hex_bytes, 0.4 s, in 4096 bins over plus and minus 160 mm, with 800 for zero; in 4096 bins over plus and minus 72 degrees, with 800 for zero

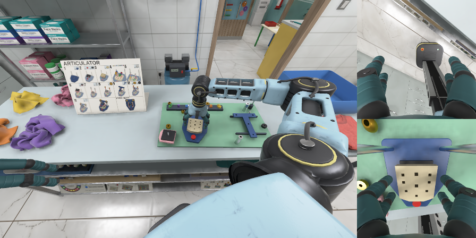R 88 510 406, 0 100 0, 98 0 -19, 85, tips 18 -51 131, 19 51 131, -19 51 131, -19 -51 131. L -344 302 52, 0 100 0, 84 0 55, 112, tips 19 66 131, 19 -66 131, -19 -66 131, -19 66 131. Base. Head -33 50. Camera 577, 0 76 65, 100 0 0

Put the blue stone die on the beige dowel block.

7FE80A8007FF7F98003A3800800800800800800800800800800800800800800800800800800000800800800800800800800800800800800800800800800800800
